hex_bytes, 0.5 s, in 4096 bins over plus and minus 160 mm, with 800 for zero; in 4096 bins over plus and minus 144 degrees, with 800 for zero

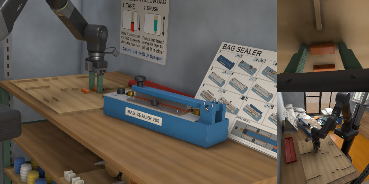R -159 437 1830, 0 100 0, 54 0 -84, 58. Base. Camera 461, 1 24 97, 100 -4 0

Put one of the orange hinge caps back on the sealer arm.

80482778B7FE7FD80EB27800800800
